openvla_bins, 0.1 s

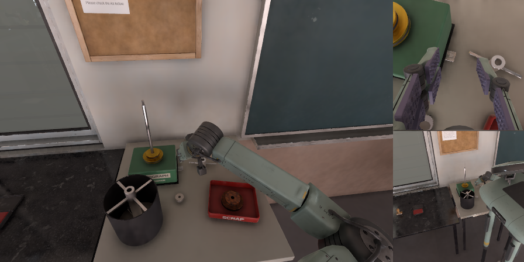R -33 87 699, -23 27 93, 93 -21 29, 46. Base. Camera 613, 0 -81 -59

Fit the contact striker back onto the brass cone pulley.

141 135 134 130 130 130 97 128 128 128
